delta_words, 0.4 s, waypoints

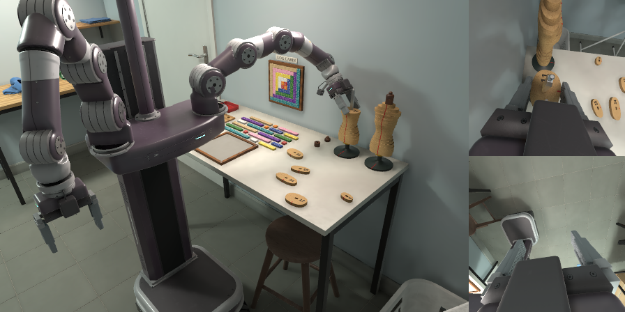R -391 508 584, 0 100 0, -74 0 -67, 94. L 447 546 1313, 40 74 -54, -80 1 -59, 58. Base. Camera 1514, -3 49 87, 100 6 0

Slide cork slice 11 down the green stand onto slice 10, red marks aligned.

R right 0 tipaway 0 L down 1 away 1 open 15 B500500500
